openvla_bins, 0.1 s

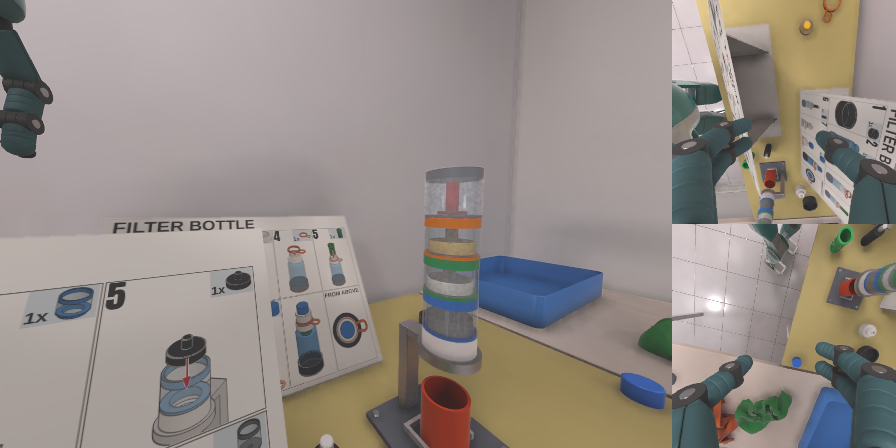R 354 -66 150, 0 100 6, -70 -5 71, 68, tips 0 -43 145, 12 42 146, -12 42 146. L -259 -71 152, 1 100 7, -33 -6 94, 70, tips 0 44 145, 12 -43 147, -12 -43 146. Base. Camera 281, 0 -100 -7

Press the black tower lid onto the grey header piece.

128 128 128 128 128 128 139 128 128 128 128 128 128 128 128 128 111 132 123 128 113 128 140 128 128 128 128 128 128 128 128 128 128 128 128
